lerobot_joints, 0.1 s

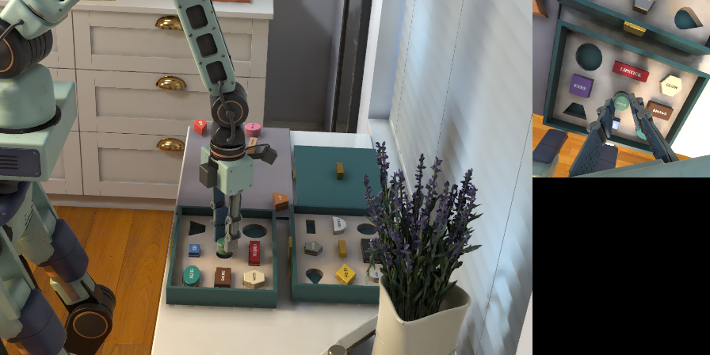R joints 19 40 10 123 -19 19 -28, 422 -71 64, 1 0 -100, 57 -82 0, 29. Torso joints 393. Base. Camera 466 -1461 1015, 2 86 -51, 100 1 5
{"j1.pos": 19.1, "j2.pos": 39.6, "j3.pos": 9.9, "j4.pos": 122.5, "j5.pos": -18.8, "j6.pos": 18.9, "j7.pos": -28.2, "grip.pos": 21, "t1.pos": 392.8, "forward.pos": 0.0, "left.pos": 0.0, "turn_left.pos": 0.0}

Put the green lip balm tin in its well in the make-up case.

{"j1.pos": 19.0, "j2.pos": 39.7, "j3.pos": 9.8, "j4.pos": 122.5, "j5.pos": -18.9, "j6.pos": 18.7, "j7.pos": -28.1, "grip.pos": 17, "t1.pos": 392.7, "forward.pos": 0.0, "left.pos": 0.0, "turn_left.pos": 0.0}
